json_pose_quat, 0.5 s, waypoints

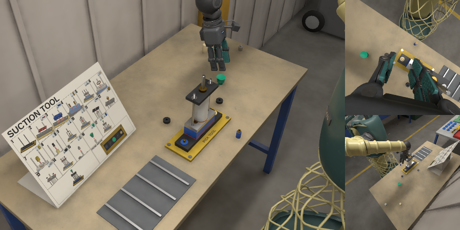R 529 -262 266, -25 6 -97, 22 98 1, 44. Base. Camera 521 848 1058, 11 -71 -69, -99 -16 1
{"arm": {"position": [0.529, -0.262, 0.266], "rotation": [0.130, -0.108, -0.985, -0.018], "gripper": 0.044}, "base": [0.000, 0.000, 0.000]}

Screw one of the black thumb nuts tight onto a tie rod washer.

{"arm": {"position": [0.514, -0.336, 0.174], "rotation": [0.009, -0.153, -0.988, -0.002]}}
